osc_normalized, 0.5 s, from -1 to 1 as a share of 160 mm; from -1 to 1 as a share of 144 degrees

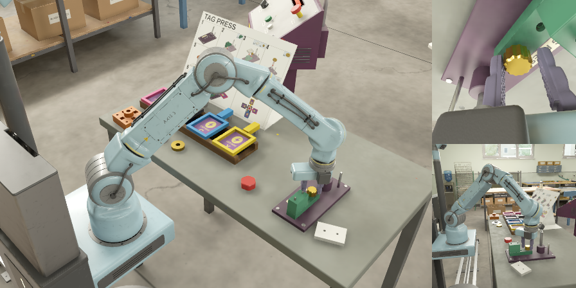R 476 -382 48, 0 0 -100, -74 67 0, 33. Base. Camera -394 -836 952, 56 55 -62, 70 -72 0

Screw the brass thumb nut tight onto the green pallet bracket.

[0.027, 0.086, 0.005, 0.000, 0.000, 0.413, 0.10, 0.000, 0.000, 0.000]
